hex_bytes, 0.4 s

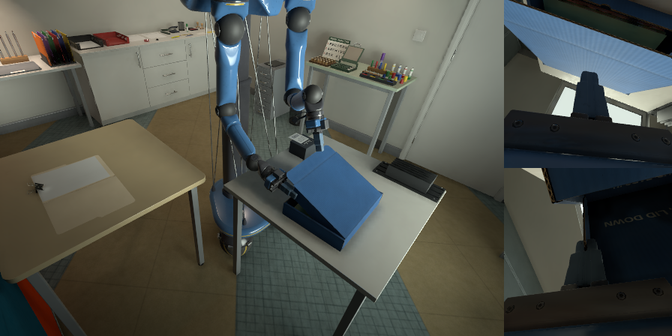R 203 730 800, 72 17 -67, 69 -3 72, 2. L 311 611 958, 21 86 -46, 66 22 72, 0. Base. Camera 856, 3 60 80, 100 -5 0

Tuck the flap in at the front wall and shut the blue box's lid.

800800800800800800FEB99374B97981C8607FCFFC800800800
